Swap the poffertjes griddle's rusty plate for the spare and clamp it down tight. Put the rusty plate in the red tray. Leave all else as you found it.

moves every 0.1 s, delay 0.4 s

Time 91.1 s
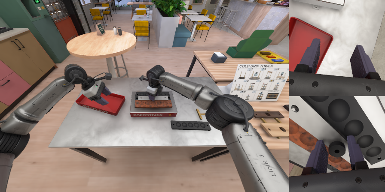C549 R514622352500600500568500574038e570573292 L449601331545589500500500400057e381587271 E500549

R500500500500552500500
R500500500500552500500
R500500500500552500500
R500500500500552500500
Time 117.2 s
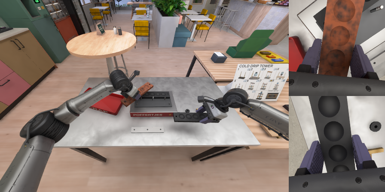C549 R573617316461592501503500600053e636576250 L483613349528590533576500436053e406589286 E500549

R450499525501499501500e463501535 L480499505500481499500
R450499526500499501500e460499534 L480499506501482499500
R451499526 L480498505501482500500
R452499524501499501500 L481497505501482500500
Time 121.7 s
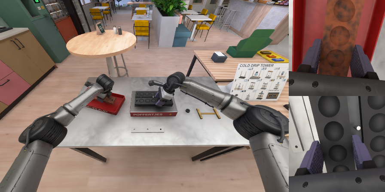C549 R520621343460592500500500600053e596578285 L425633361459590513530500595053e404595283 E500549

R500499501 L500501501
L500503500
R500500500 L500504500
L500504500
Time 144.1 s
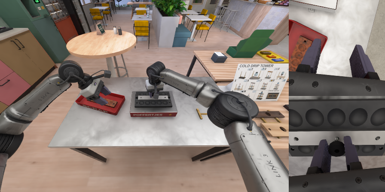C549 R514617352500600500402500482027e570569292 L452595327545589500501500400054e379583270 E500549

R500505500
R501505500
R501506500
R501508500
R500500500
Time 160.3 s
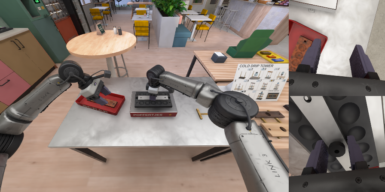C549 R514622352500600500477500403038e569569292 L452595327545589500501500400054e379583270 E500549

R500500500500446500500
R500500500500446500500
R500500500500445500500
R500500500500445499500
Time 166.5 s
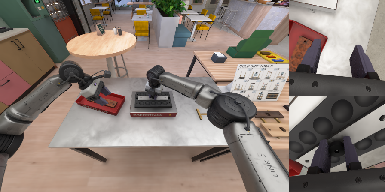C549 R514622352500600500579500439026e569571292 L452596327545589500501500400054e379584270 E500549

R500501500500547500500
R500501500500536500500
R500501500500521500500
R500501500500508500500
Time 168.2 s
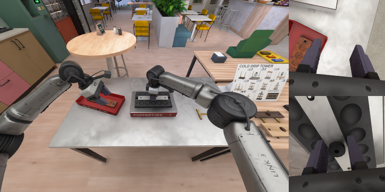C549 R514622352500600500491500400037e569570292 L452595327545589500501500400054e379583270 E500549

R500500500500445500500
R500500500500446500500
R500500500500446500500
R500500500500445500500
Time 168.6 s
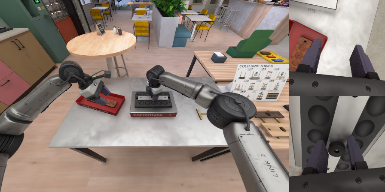C549 R514622352500600500570500428037e569571292 L452595327545589500501500400054e379583270 E500549

R500500500500445500500
R500500500500445500500
R500500500500445500500
R500500500500445500500
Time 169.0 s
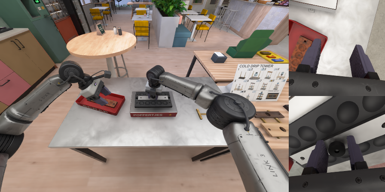C549 R514622352500600500600500502037e569572292 L452596327545589500501500400054e379583270 E500549

R500500500500446500500
R500500500500445500500
R500500500500445500500
R500500500500446500500
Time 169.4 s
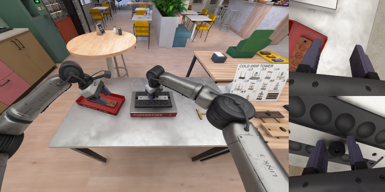C549 R514622352500600500574500567037e570572292 L452596327545589500501500400054e379583270 E500549

R500500500500446500500
R500500500500445500500
R500500500499445500500
R500500500499445500500
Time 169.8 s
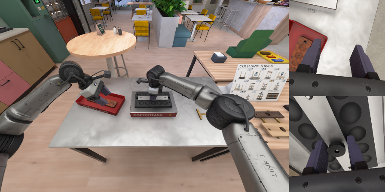C549 R514622352500600500502500600037e570573292 L452596327545589500501500400054e379583270 E500549

R499500500500445500500
R500500500500445500500
R500500500500446500500
R500500500500446500500
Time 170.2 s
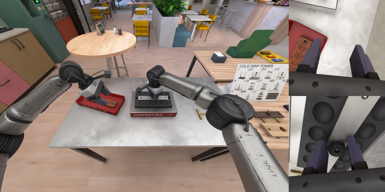C549 R514622352500600500428500570037e570573292 L452596327545589500501500400054e379583270 E500549

R500500500500453500500
R500500500500464500500
R500500500500479500500
hold
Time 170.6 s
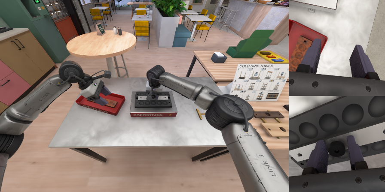C549 R514622352500600500401500487037e570573292 L452596327545589500501500400054e379583270 E500549

hold
R500500500500500500463
hold
hold
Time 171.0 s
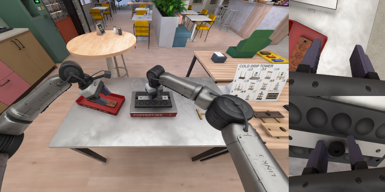C549 R514622352500600500408500462037e570573292 L452596327545589500501500400054e379583270 E500549

hold
hold
hold
hold
hold
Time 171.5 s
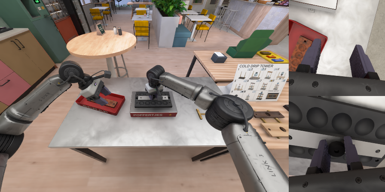C549 R514622352500600500408500462026e570573292 L452596327545589500501500400054e379583270 E500549

R500501500500501500500
R500501500500510500500
R500501500500523500500
R500501500500537500500
R500501500500548500500
R500501500500553500500
R500501500500554500500e500496500 Le500501500
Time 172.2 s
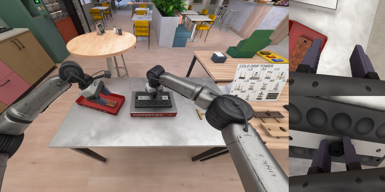C549 R514622352500600500404500472025e570573292 L452596327545589500501500400054e379583270 E500549

R500501500500555500500
R500501500500555500500
R500501500500555500500
R500501500500555500500
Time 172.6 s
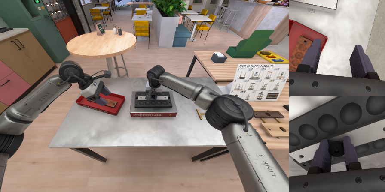C549 R514622352500600500409500541025e570573292 L452596327545589500501500400054e379584270 E500549

R500501500500555500500
R500501500500555500500
R500501500500555500500
R500501500500555500500
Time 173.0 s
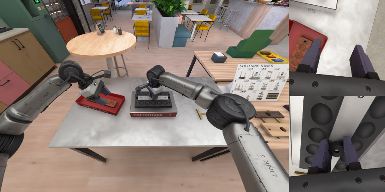C549 R514622352500600500468500595025e570572292 L452595327545589500501500400054e379583270 E500549

R500501500500555500500
R500501500500555500500
R500501500500555500500
R500501500500555500500
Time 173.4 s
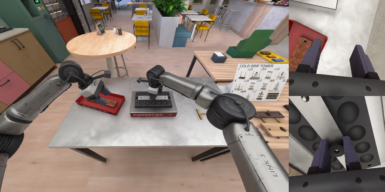C549 R514622352500600500547500588025e570572292 L452595327545589500501500400054e379583270 E500549

R500501500500554500500
R500501500500555500500
R500501500500555500500
R500501500500555500500
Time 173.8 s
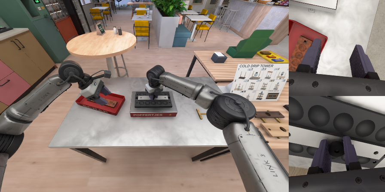C549 R514622352500600500599500516025e570571292 L452595327545589500501500400054e379583270 E500549

R500501500500554500500
R500501500500555500500e499495500
R500501500500555500500
R500501500500554500500
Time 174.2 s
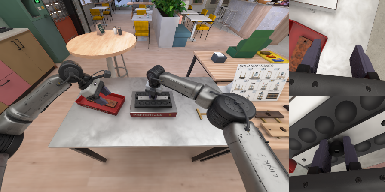C549 R514622352500600500585500447025e570571292 L452595327545589500501500400054e379583270 E500549

R500501500500547500500
R500501500500536500500
R500501500500521500500
R500501500500508500500
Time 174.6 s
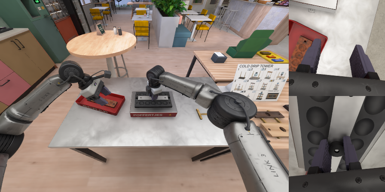C549 R514622352500600500520500402025e569570292 L452595327545589500501500400054e379584270 E500549

hold
hold
R500501500500500500512
hold
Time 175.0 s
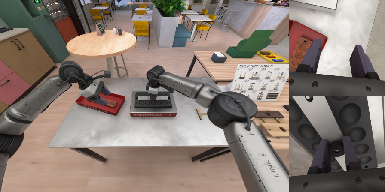C549 R514622352500600500475500403025e569570292 L452596327545589500501500400054e379584270 E500549

R500501500500499500500
hold
hold
hold
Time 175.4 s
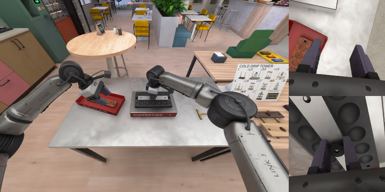C549 R514622352500600500474500403025e569570292 L452596327545589500501500400054e379584270 E500549

R500499500500495500500
R500499500500484500500
R500500500500470500500
R500500500500457500500
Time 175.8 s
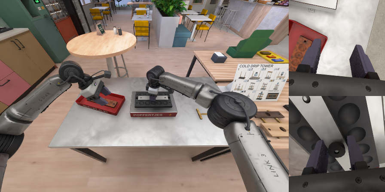C549 R514623352500600500475500403037e569570292 L452595327545589500501500400054e379584270 E500549

R500500500500449500500
R500500500500446500500
R500500500500445500500
R500500500500445500500
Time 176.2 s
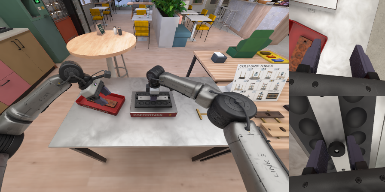C549 R514622352500600500516500401037e569570292 L452595327545589500501500400054e379584270 E500549

R500500500500445500500
R500500500500446500500
R500500500500445500500
R500500500500445500500
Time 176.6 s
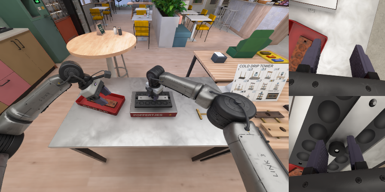C549 R514622352500600500583500444037e569571292 L452596327545589500501500400054e379584270 E500549

R500500500500445500500
R500500500500446500500
R500500500500446500500
R500500500500445500500
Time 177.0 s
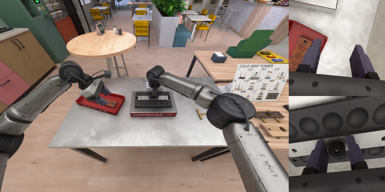C549 R514622352500600500598500522037e570572292 L452596327545589500501500400054e379584270 E500549

R500500500500445500500
R500500500500445500500
R500500500500445500500
R500500500500445500500
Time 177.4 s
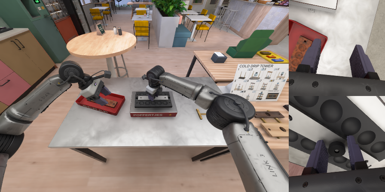C549 R514622352500600500551500586037e570572292 L452596327545589500501500400054e379584270 E500549

R500500500500445500500
R500500500500446500500
R500500500499446500500
R500500500499445500500
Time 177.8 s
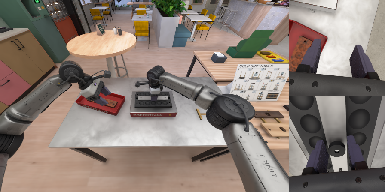C549 R514622352500600500472500596037e570573292 L452596327545589500501500400054e379584270 E500549

R499500500500445500500
R500500500500445500500
R500500500500449500500
R500500500500458500500
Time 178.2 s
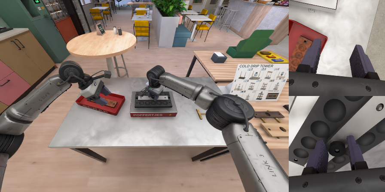C549 R514622352500600500411500545037e570573292 L452596327545589500501500400054e379584270 E500549

R500500500500471500500
R500501500500486500500
hold
hold
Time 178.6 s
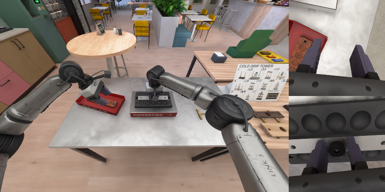C549 R514622352500600500404500474037e570573292 L452596327545589500501500400054e379584270 E500549

hold
R500499500500500500463
hold
hold
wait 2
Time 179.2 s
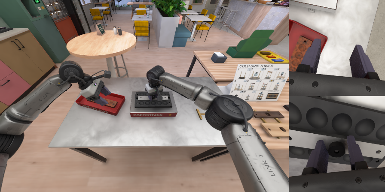C549 R514623352500600500408500462037e570574292 L452596327545589500501500400054e379584270 E500549

hold
hold
hold
hold
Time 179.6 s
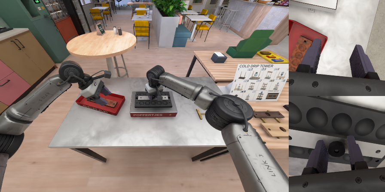C549 R514622352500600500408500462028e570574292 L452596327545589500501500400054e379584270 E500549

hold
R500500500500505500500
R500500500500516500500
R500500500500529500500
R500500500500542500500
R500500500500551500500
